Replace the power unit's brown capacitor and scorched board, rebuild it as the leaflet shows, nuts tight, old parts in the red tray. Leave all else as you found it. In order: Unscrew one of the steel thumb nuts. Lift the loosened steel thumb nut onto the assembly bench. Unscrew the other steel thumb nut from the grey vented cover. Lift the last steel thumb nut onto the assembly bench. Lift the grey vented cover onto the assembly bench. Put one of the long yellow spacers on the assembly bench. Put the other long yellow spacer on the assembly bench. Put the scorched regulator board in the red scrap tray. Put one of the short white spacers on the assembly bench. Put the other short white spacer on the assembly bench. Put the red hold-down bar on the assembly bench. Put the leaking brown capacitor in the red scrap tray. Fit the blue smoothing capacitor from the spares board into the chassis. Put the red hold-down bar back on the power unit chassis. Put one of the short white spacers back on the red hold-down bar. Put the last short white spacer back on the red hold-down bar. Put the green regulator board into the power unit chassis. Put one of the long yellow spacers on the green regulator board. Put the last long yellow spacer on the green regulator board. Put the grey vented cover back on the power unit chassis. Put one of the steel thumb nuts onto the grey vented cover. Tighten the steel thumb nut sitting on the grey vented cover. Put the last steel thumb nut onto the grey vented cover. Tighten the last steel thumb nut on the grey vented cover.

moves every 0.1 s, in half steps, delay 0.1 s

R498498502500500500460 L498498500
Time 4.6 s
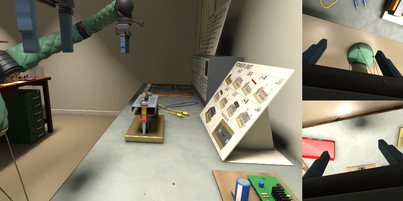C513 R457492344500600500503500600110e363456262 L468494509500600500497500400110e384458602

R504502515500528500460
R515510535500570500460e530472529
R525514548500598500460e539458540
R526516554500606500466e540454546
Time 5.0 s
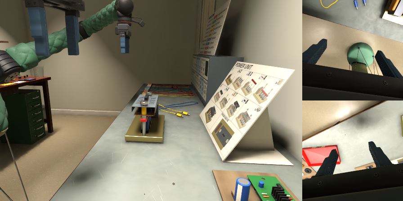C513 R460494348500600500536500593070e365454264 L468494509500600500497500400110e384458602

R524516554500606500500e539454548
R524516554500610498500e541454553
R526516554500614498500e542452557
R526516554500614500500e542450561
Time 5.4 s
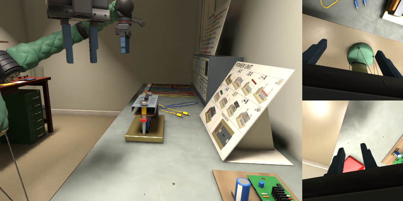C513 R466498360500600500591500540036e371444273 L468494509500600500497500400110e384458602

R527516552500612500500e541450565
R526518554500612500500e540450569
R527518552500614498500e540450575
R527516552500612498500e537452576
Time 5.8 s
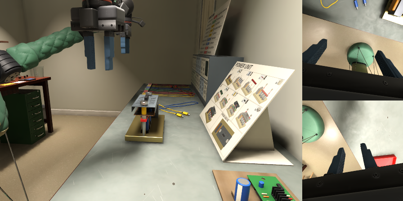C513 R472502371499600500592501461036e377433286 L468494510500600500497500400110e384458602

R526516554500614498500e538450584
R527516552500612500500e537452590
R527516552500612500500e537454594
R527518552500614498500e536454600
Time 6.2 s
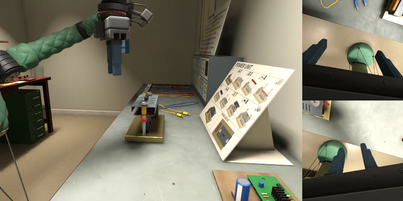C513 R478506383499600500534500406036e382421302 L468494510500600500497500400110e384458602

R527516552500614498500e533456606
R527516552500612500500e532462610
R527518552500612500500e535472608
R527518552500612498500e541488591
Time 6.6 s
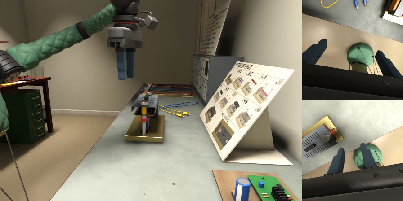C513 R485511394499600500453500412036e386410323 L468494510500600500497500400110e384458602

R527518550500612498500e546504572
R527516550500612500500e549514564
R525516550500610500500e549518562
R525516548500606500500e548520560
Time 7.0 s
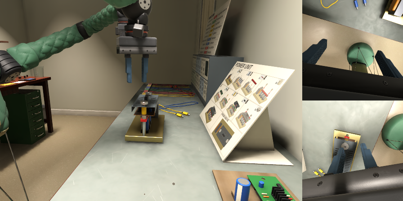C513 R491515407500600500401500483036e394408342 L468494510500600500497500400110e384458602

R518512539500584500500e539518550
R507506519500542500500e528516526
R500498502
L497494495
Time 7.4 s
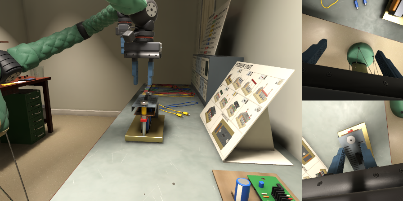C513 R494518413499600500402499522036e397409348 L468494510500600500497500400110e384458602

hold
R498498500500500498500
hold
R501502496e522520499
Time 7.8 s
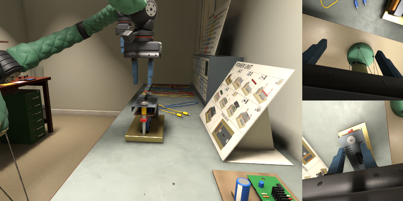C513 R494517413500600500402500522036e397409347 L468494510500600500497500400110e384458602

R503512494e532532487
R503536494e547550471
R501556496e556564462
R499562496e554566463
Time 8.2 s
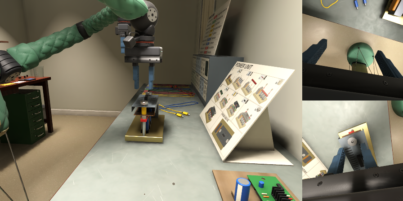C513 R495525412500600500402500521036e403416341 L468494510500600500497500400110e384458602

R498554498e549562469
R496536499e540550478
R496520499e530538486
Re523528497
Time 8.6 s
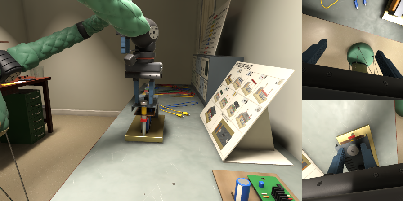C513 R495534412500600500402500521036e409424335 L468494510500600500497500400110e384458602

R498502498
hold
hold
hold
hold
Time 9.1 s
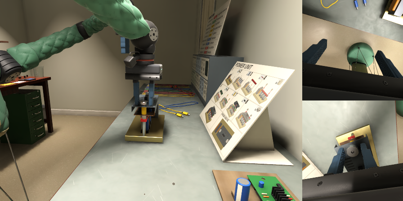C513 R495534412500600500402500521036e409425334 L468494510500600500497500400110e384458602

R496496497
R497494495
R497494495
R496496497
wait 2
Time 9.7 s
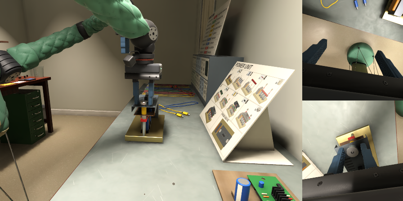C513 R495534412500600500402500521036e409425334 L468494510500600500497500400110e384458602

R498498500e518518501
R498498500500500500464e521526495
hold
R498498498
hold
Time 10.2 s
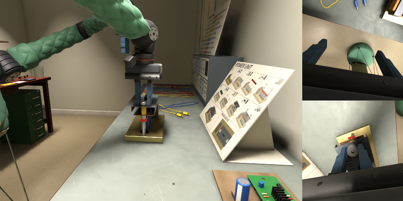C513 R495534412500600500402500522024e409427332 L468494510500600500497500400110e384458602

R498498500500492500500e519524497
R498500500500454500500e538576449
R498498500500412500500e547606428
R498498498502390500500
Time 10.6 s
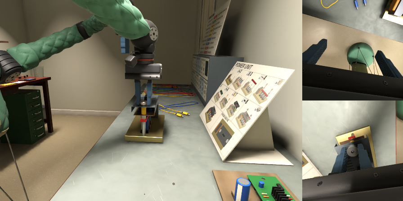C513 R495534412500600499400500509024e411432328 L468494510500600500497500400110e384458602

R498498500502390500500
R498498500502388500500
R498498500500384500500e525554483
R498498500500386500500
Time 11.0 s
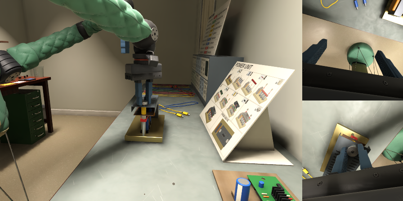C513 R495534412500600500424500435024e416446317 L468494510500600500497500400110e383458602

R498498500500388502500
R496498497500388502500e521546493
R496498497500388500500
R496498497500386500500
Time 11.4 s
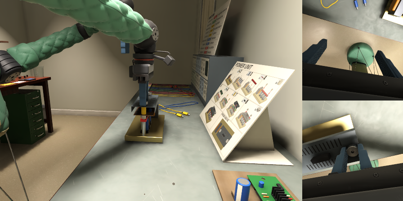C513 R495534412500600500496500400024e419454313 L468494510500600500497500400110e383458602

R496498497500388500500e519542497
R496498497500388500500
R498498498500390500500
R498498498500390500500e518540501
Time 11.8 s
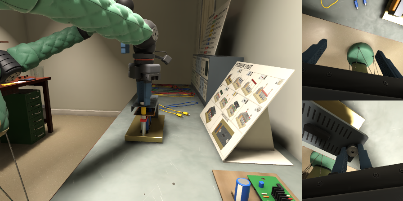C513 R495534412500600500571500430024e421461310 L468494510500600500497500400110e383458602

R498498498500386500500
R498498498500388500500e516534502
R498498498500390500500
R498498498500386500500
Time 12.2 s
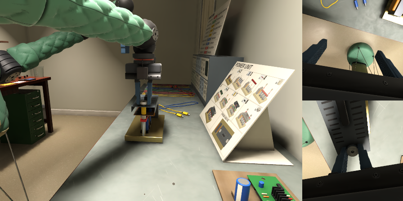C513 R495534412500600500599500513024e423469308 L468494510500600500497500400110e383458602

R498498498500390500500e513528506
R498498498498388500500
R498498498498390500500
R498498498500388500500e514532504
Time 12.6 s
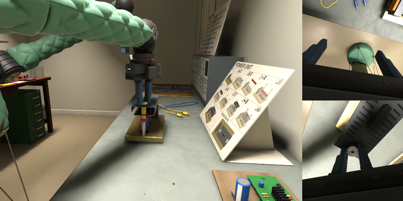C513 R495534412500600500566500575024e423473307 L468494510500600500497500400110e383458602

R498498498500388500500
R498498498498390500500
R498498498500394500510e511524508
R498498498500432500508
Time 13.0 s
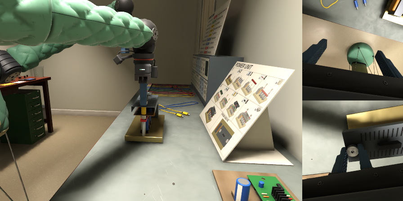C513 R495534412501600500491500600024e425478306 L468494510500600500497500400110e383458602

hold
hold
R498496500500508500500
R498496498500546500500
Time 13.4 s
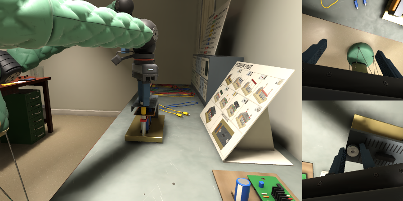C513 R495534412500600500462500592032e425479306 L468494510500600500497500400110e383458602

R498498498500586500500
R498498498500608500500e504486513
R498496500500612500500
R496494499500610498500e502482512
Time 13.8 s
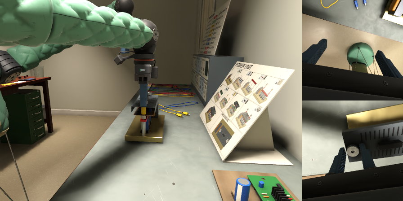C513 R495534412500600500523500597032e424475307 L468494510500600500497500400110e383458602

R496498497500612500500
R498496498500612500500e502482514
R498498498500614500500
R498496500500612498500e502480514
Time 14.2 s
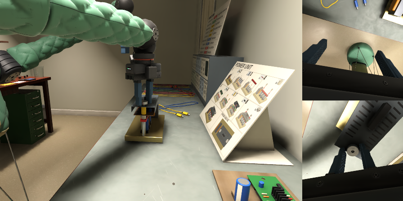C513 R495534412500600499587500549032e423470308 L468494510500600500497500400110e383458602

R498496498500610498500
R496498497502610500500e502482514
R496498497502614500500
R498496498500610498500
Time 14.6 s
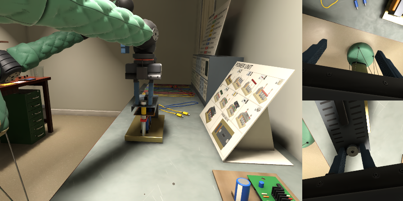C513 R495534412500600500598500480032e422466309 L468494510500600500497500400110e383458602

R498496498500612500500e501476520
R498496500500612500500
R498496500500614500500
R498498500500614500500e501474522
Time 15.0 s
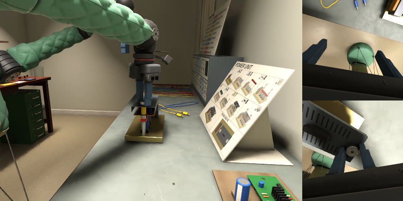C513 R495534412500600500553500416032e420460311 L468494510500600500497500400110e383458602

R498498498500610500500
R498496498500610500500
R498496498500612498500e498472526
R498496498500612498500
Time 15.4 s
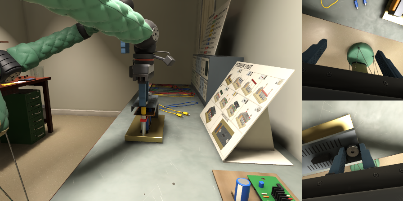C513 R495534412499600500474500403032e418453314 L468494510500600500497500400110e383458602

R496496497500612500500
R496498497500610500500e499468532
R498496498500612500500
R498496500500612500500
